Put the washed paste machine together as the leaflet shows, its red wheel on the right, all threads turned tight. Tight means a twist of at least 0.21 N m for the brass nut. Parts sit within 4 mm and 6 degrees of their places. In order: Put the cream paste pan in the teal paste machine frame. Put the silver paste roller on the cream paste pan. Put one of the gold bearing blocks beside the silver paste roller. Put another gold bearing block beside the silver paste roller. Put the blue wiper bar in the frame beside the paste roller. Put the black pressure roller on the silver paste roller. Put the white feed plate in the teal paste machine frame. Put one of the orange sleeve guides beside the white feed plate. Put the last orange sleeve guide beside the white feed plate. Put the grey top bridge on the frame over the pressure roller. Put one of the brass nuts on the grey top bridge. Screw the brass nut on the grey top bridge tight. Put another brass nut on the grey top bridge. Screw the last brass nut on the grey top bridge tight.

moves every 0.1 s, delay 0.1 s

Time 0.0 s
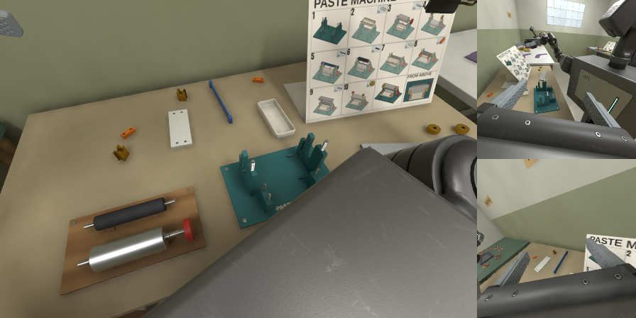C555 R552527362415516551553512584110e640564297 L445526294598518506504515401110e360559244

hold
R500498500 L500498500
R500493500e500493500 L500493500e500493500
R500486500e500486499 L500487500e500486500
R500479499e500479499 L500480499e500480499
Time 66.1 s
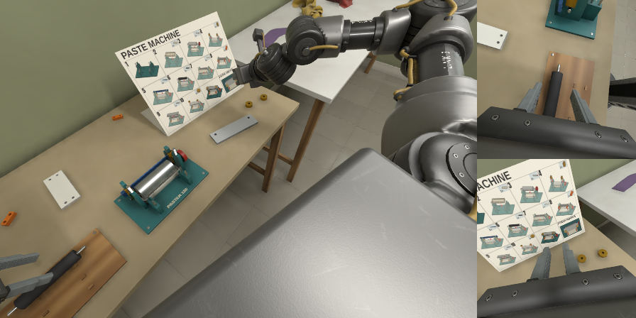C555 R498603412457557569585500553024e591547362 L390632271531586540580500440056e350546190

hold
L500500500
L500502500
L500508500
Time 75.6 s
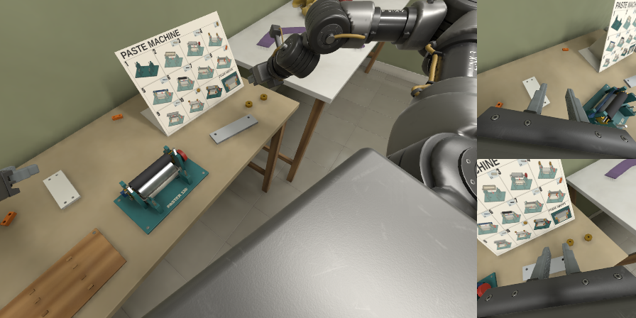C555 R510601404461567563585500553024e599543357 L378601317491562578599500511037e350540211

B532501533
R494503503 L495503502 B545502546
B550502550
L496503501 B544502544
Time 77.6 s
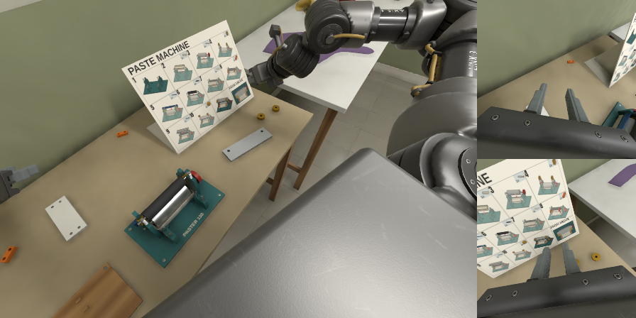C555 R510601404461567563585500553024e599543357 L378601317491562578599500511037e350540211

hold
L496507497499497500515
L494513495497494500533
L493519495495490499500
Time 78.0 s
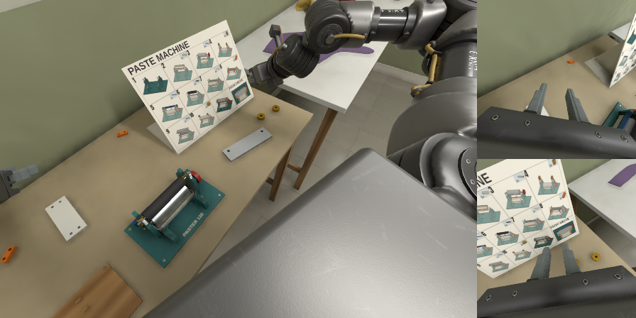C555 R510601404461567563585500553024e599543357 L377602316490562578599500513039e350540211

L492520495493486498528
L492521495492484498500
L493520495492483498500
L494521496492483497500
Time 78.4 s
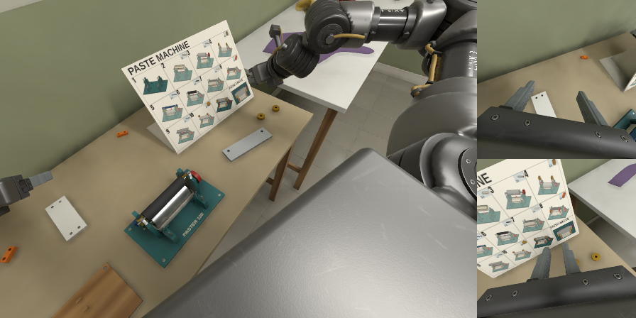C555 R510601404461567563585500553024e599543357 L374610314479569569596500530082e352539219

L494520496492483497500
L494521496492482496500e514494537
L495520496492482496500e515496536
L496521497493483495500e514500532
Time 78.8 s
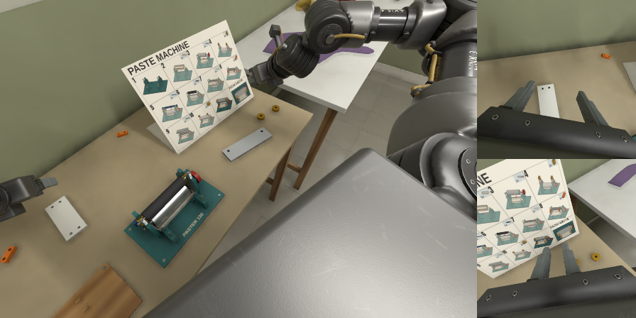C555 R510601404461567563585500553024e599543357 L372619312467577554586500552082e356537233

L496525496493483495500
L496530497494484495500
L497532497495486495500
L498530498496490496500
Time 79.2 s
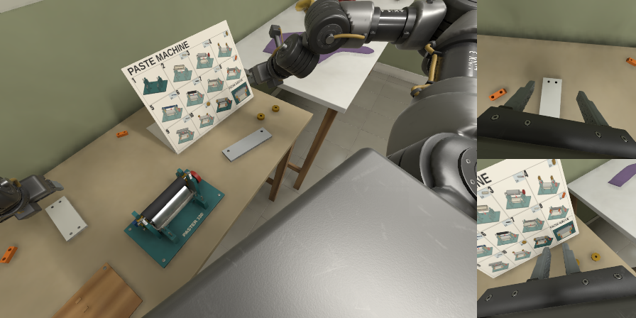C555 R510601404461567563585500553024e599543357 L370629311462584538571500571082e361540244

L499523499
L501513499
L501505499
hold
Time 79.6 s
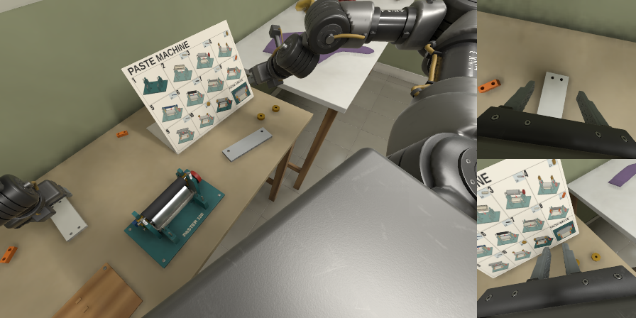C555 R510601404461567563585500553024e599543357 L369639310462587532564500577082e362546248

hold
L499509500500500500483
L499519500
L499522500
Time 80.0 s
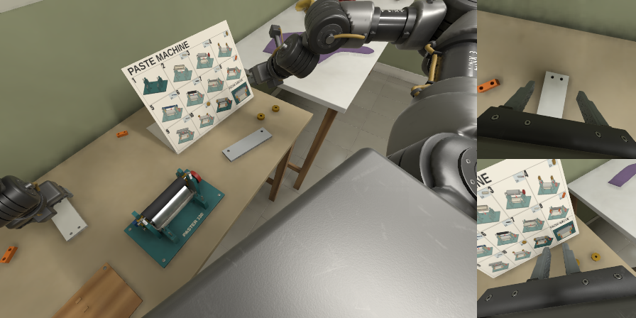C555 R510601404461567563585500553024e599543357 L369639311462587532564500577082e362547248

L500518500
L500510500500500501500
hold
hold
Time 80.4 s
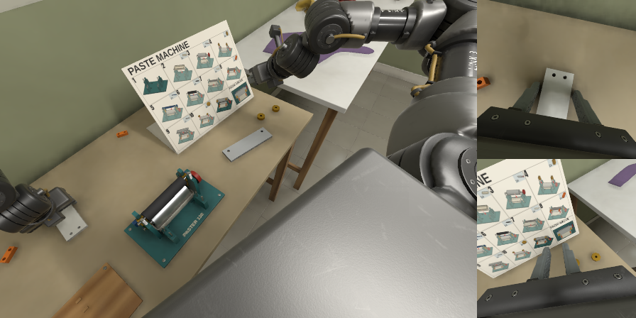C555 R510601404461567563585500553024e599543357 L369647311461587532564500577065e363553249

L500500499500500500460
L500500499500500500460
L500500500500500500460
L500500500500500500490
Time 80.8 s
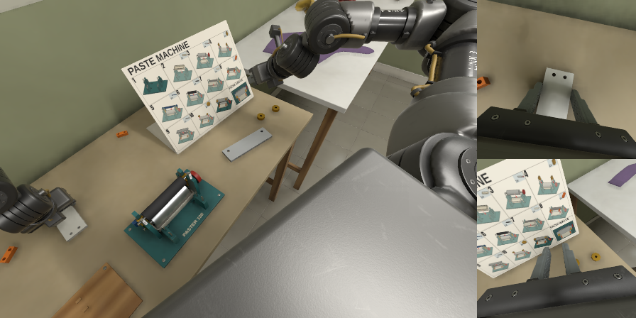C555 R510601404461567563585500553024e599543357 L369647310461586532564501577055e363553249

L500500500500500500490
L500500500500500500490
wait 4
L500491500
L502480500
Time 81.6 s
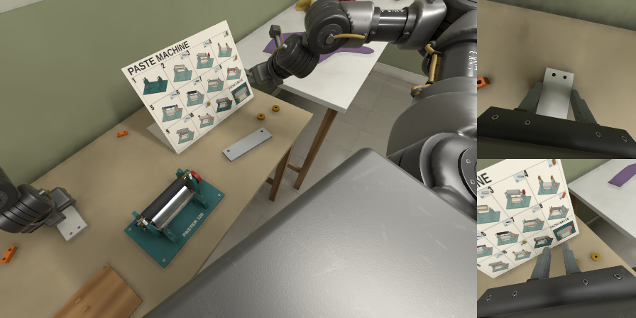C555 R510601404461567563585500553024e599543357 L369647310461586532564501577055e363553249

L509468500500503500500e501474500
L519461501500507500500
L531461501500513500500
L539465502500517500500
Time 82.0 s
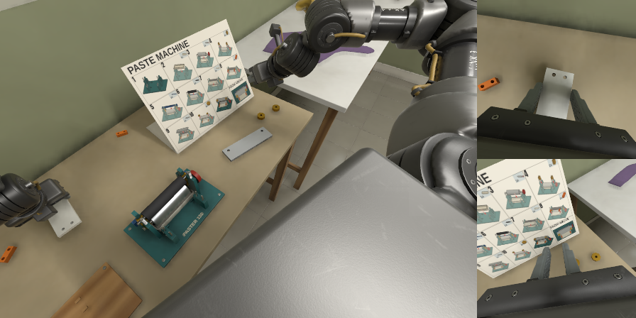C555 R510601404461567563585500553024e599543357 L374633311463586535569500572055e363543249

L543472502500519500500
L543477502500520499500
L542482502499520499500
L540484502499520500500
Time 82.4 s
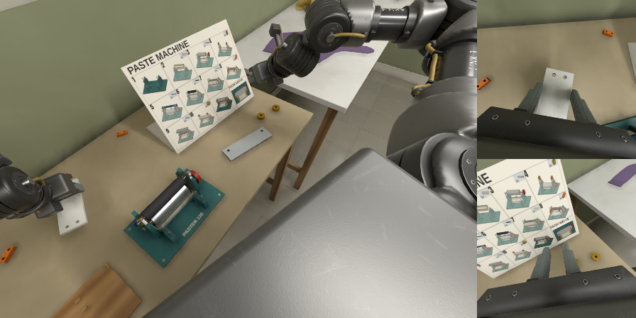C555 R510601404461567563585500553024e599543357 L392622312474586543586500551055e365535250

L540486501500520500500e507489507
L540488501500519500500e505490506
L539489500500519499500e507493507
L540490500500520499500
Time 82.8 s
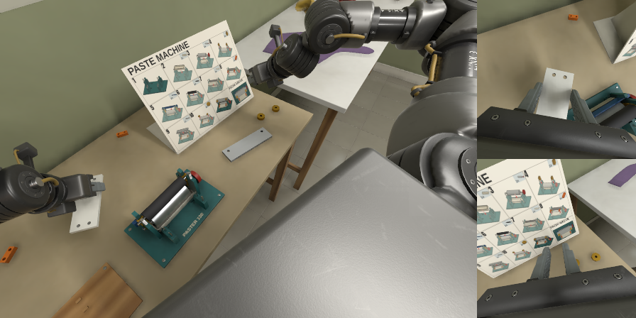C555 R510601404461567563585500553024e599543357 L408617312487587548597501525055e368531253

L540491500500520499500
L540492499500520500500
L540492498500519500500
L541492498500520500500
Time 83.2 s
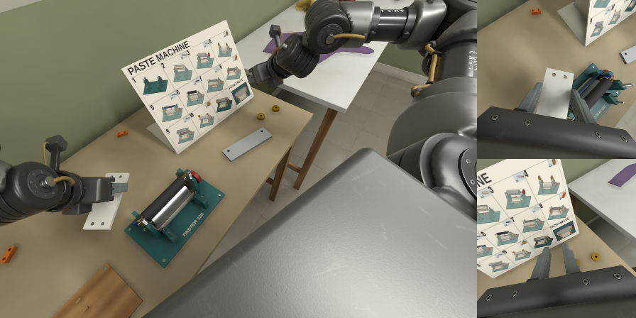C555 R510601404461567563585500553024e599543357 L424614312501587550600501497055e371530256

L542493498500520500500
L545494498500520499500e514497515
L546494497500519499500
L548495497500519500500
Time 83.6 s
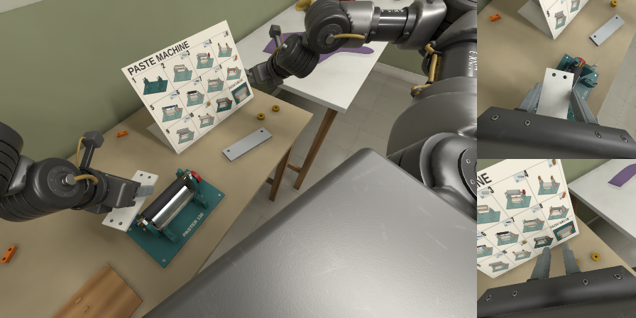C555 R510601404461567563585500553024e599544357 L442611312515586548595500470055e376529262

L550498496500519500500
L550500497500518500500
L541506497500513499500
L527513498500508500500
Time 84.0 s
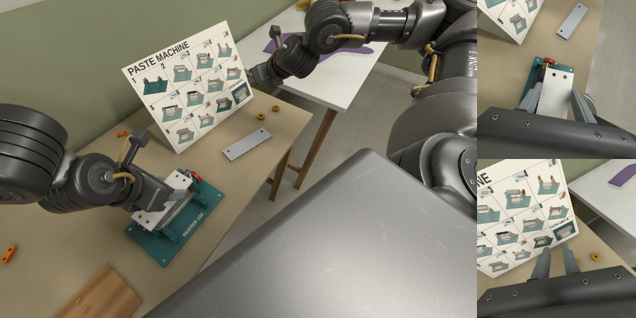C555 R510602404461567563585500553024e599543357 L462611310527587542584501446055e385530271

L513525499
L503532500500501500500
L500533499
L499525499e498523501
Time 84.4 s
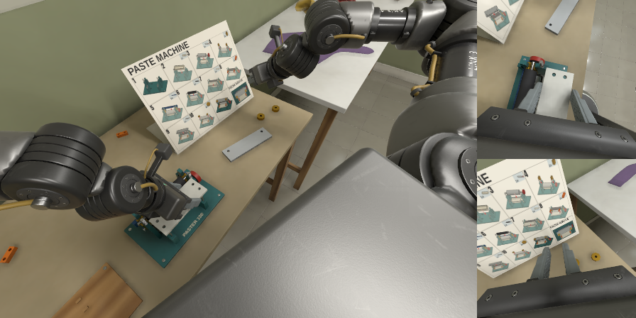C555 R510601404461567563585500553024e599543357 L467621310529587541581500442055e390539277

L500514499e500511501
hold
hold
hold
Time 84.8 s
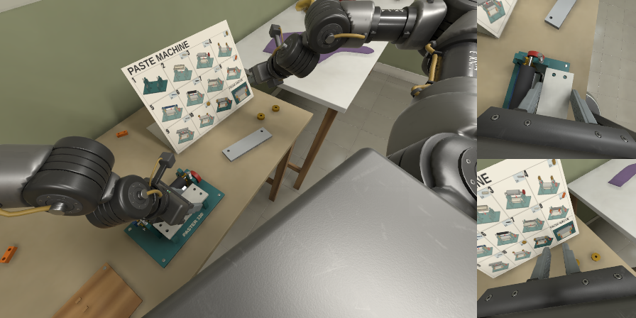C555 R510601404461567563585500553024e599543357 L467626310529587541582500442055e389545277

hold
L499500500
L500501500
L500503500
L500504500
L499505500
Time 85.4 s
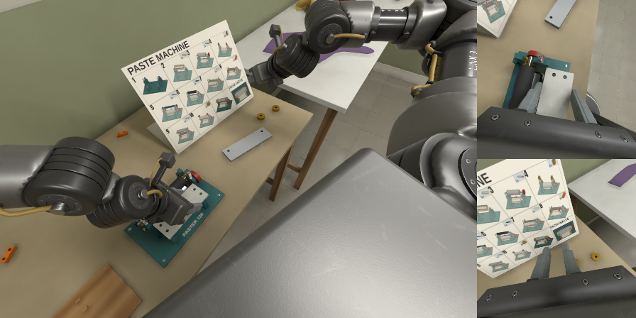C555 R510601404461567563585500553024e599543357 L467627310529587541582500442055e389545277

L499505500
L500505499
L500505499
L500505500
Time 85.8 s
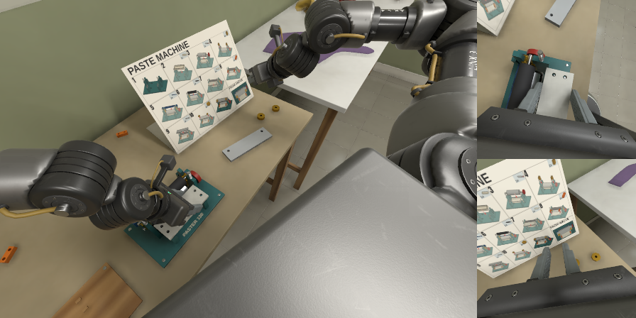C555 R510601404461567563585500553024e599543357 L467629310529587541582500442055e389548277

L500505500
L500505499
L499506499
L500505500
